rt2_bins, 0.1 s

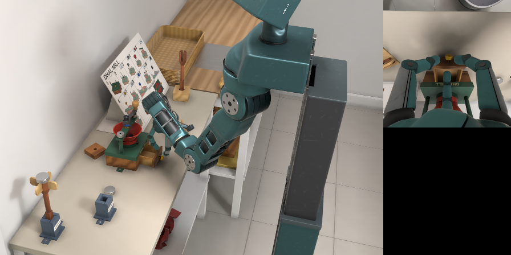R 394 -306 72, 7 1 -100, 50 87 4, 35, tips 0 -26 152, 22 13 153, -22 13 152. Base. Camera -33 1108 1229, 18 -79 -58, -97 -25 4

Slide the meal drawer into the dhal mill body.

0 119 129 127 128 124 128 195 128 128 128 128 128 128 128 128 128 128 128 128
